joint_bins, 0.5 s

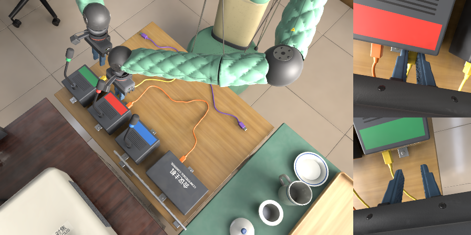R joints 99 64 -109 118 -107 74 -104, 723 -365 93, 25 -8 -97, -33 -95 0, 30. L joints 91 6 -104 85 -101 69 -116, 805 -228 48, 24 -8 -97, -33 -94 0, 15. Torso joints 574. Camera 1124 164 1017, -33 -14 -93, -45 89 2

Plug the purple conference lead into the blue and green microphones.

127 128 128 131 126 132 141 69 131 130 129 132 129 131 132 69 128
